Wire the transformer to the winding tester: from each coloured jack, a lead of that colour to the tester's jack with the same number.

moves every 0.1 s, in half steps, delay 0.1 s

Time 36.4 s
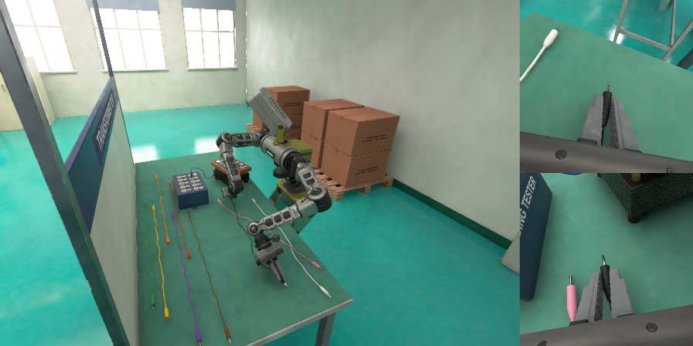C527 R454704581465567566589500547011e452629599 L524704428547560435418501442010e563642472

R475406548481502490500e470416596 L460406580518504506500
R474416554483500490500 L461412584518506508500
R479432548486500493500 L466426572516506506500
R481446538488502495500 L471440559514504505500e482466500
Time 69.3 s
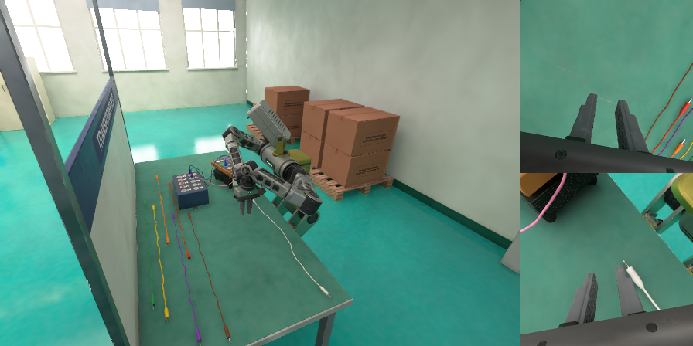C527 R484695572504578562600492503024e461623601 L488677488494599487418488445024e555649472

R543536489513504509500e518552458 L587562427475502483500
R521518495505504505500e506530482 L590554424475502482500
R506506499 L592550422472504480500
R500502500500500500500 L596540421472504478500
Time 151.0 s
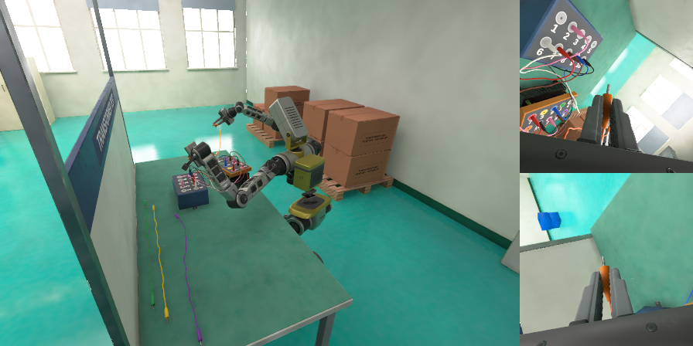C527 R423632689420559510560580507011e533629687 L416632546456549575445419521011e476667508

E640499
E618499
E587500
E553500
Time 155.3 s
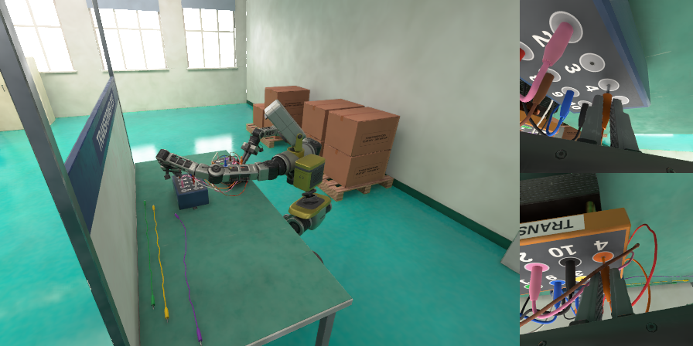C527 R474676626455575451573500432011e544647708 L383681591512582556403499522011e445655548

L500520500496500498500
hold
hold
L500508500
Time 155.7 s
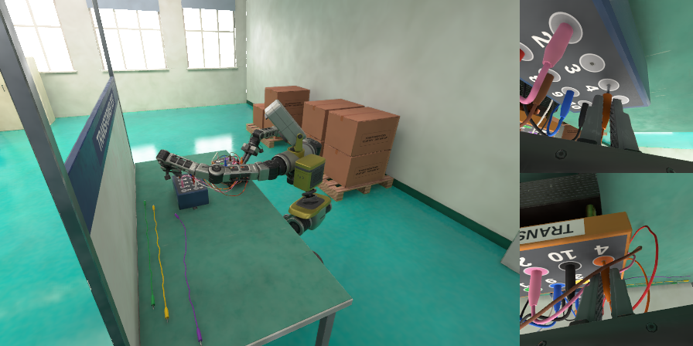C527 R474677626454574451573500432011e544647708 L383681591512581557403498522011e445654547

L500496500
L500494502
hold
L500498502
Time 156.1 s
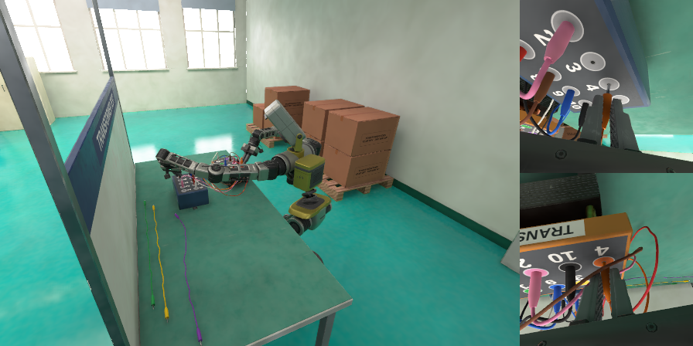C527 R474678626455575451573500432011e544648708 L383681591513583555403500522011e445654548

L500500502
L500502502
L500504502
L500506500
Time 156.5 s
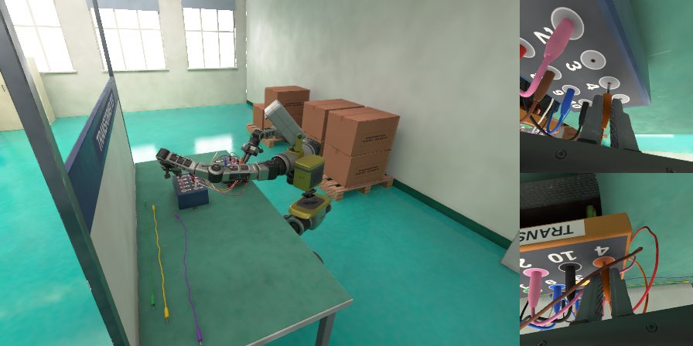C527 R474678626455575451573500432011e544648708 L383681591513583555403500522011e445654548

L500510500
L498514500
L498516500
L500512498
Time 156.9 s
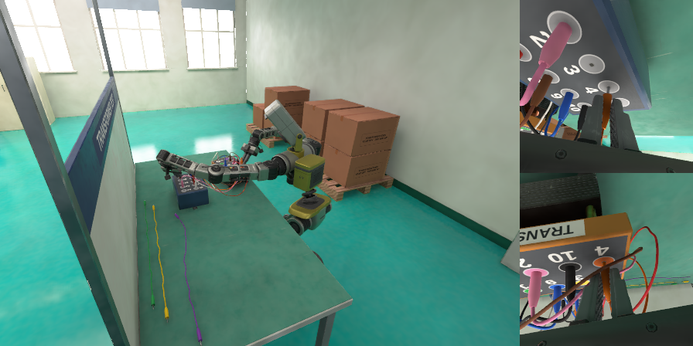C527 R474678626455575451573500432011e544647708 L383683592513582555403500522011e445655548

hold
hold
R500508502 L498514498
R502514502502500498500 L498522496496500500500
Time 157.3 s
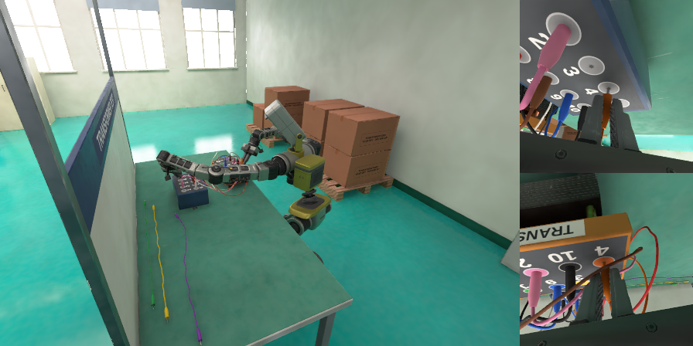C527 R474678626455575451573500432011e544647708 L383683591512582556403499522011e445655547

R502524502 L498528494494500500500
R504532502504500494500 L498532494
R504534504 L498536492492500500500
R504536504506500492500 L498538492
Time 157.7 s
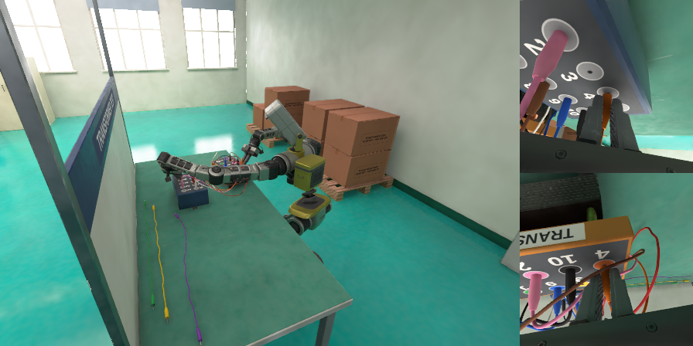C527 R474679626454574451573501432011e544648709 L383685591512582556403498522011e445656546

R504536504507500490500
hold
hold
hold
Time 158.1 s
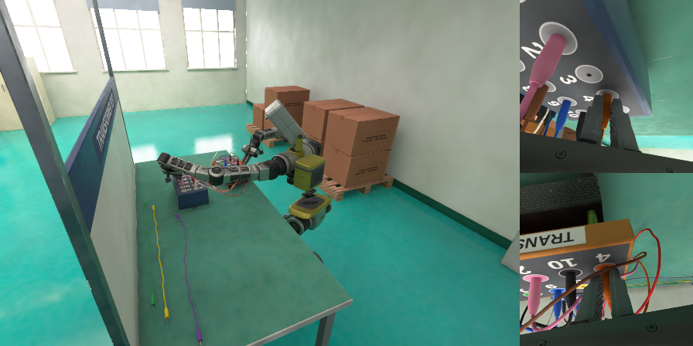C527 R474680626454574451573501432011e544649709 L383686591511582557403498522011e445657546

hold
R502518502504500494500 L498518496492500498500
R502508500502500496500 L498508496494500496500
R500502500 L500502498
R500498500 L500498498
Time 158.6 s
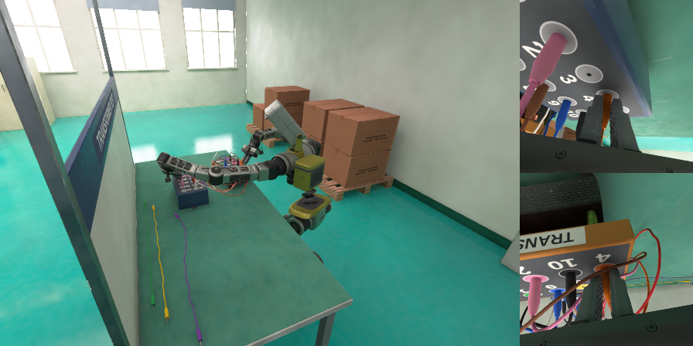C527 R474680626454574451573501432011e544649709 L383686591513582556403500523011e445657547

R500496500500500498500 L500498498498500500500
hold
hold
R502498500500500500514 L500498500500500500514
R502500500 L500500500
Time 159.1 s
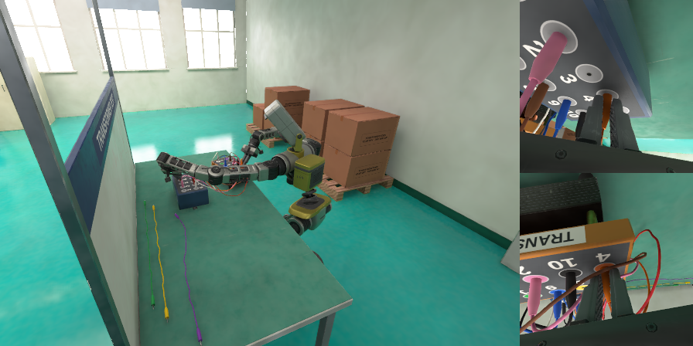C527 R474680626455575452573500432011e544649708 L383686591513582555403500523010e445656547

hold
R502498504 L500498500
R509476511 L498472494
R519448523e523474513 L497440488500498500500
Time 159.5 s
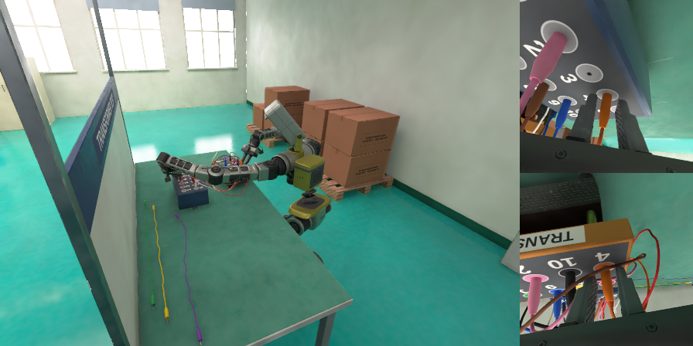C527 R475679626455575452573500432024e544649708 L383685591513582555403500523024e445656547

R532420540502500500500e537458518 L497412486500484498500
R543406556506498498500e547458523 L497400484498468496500
R552418577512496493500e553462523 L495412484498456492500
R557440597519496487500e557468523 L495436486501448490500
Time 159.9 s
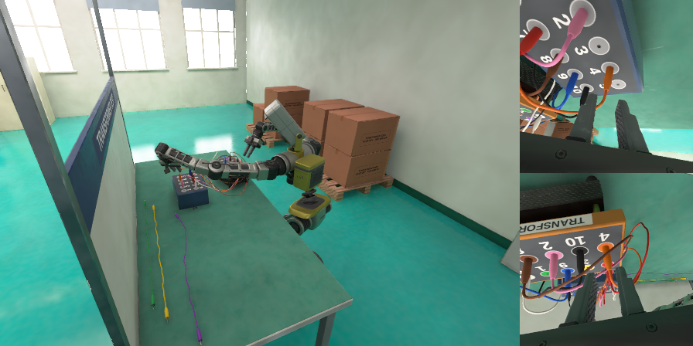C527 R479666632455576452573501432025e551641712 L382672589510582556401501515024e445649549

R560464613525494485500e561476523 L491458481503444486500
R564480620527492483500e561484523 L488470469505442482500
R563488624527494481500e559490521 L484480463507442478500
R563492624527494481500e557492517 L480488457509442476500
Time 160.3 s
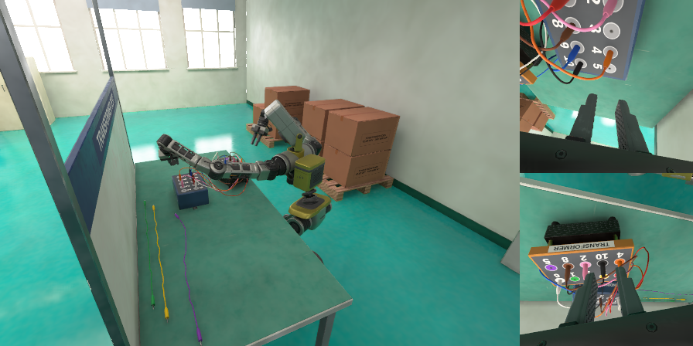C527 R494654657465587464576504436025e564636718 L380658584493582557405512471024e448646543

R563494624527492481500e555496515 L479492451511442477500
R565494626527492481500e551494511 L479494449511442477500
R565494626525492481500e558486507 L479496447513444475500
R565494626525492481500e564466497 L477498447515444473500
